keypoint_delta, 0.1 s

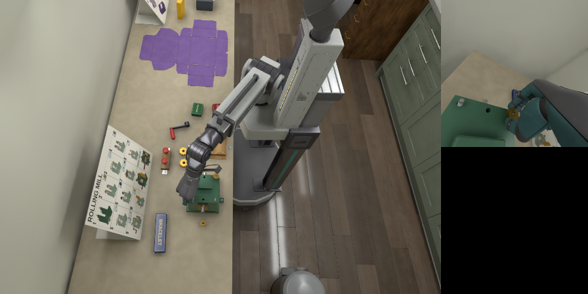R -43 1193 393, 1 100 0, -39 0 -92, 16, tips 15 32 121, 24 61 122, 6 65 123, -8 28 65, -17 31 56. Base. Camera 1370, 6 88 47, 100 -6 0

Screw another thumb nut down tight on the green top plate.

R500499499495501486502501516t505527487i498489496m499483492r500500499l501500501 B500500500
